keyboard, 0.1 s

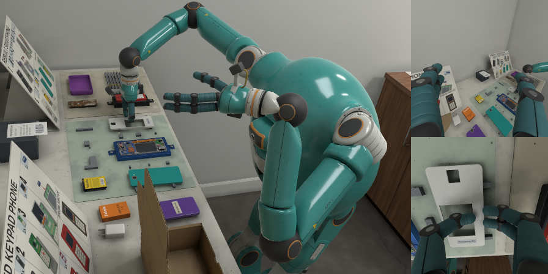R -192 835 1384, 1 100 0, -27 0 96, 11, tips 0 -15 129, 12 13 130, -12 13 130. L -1 444 886, -92 7 39, 39 -1 92, 126, tips 0 75 145, 12 -74 147, -12 -74 147. Base. Camera 846, 5 54 84, 100 -10 0

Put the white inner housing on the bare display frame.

R> r3 x11
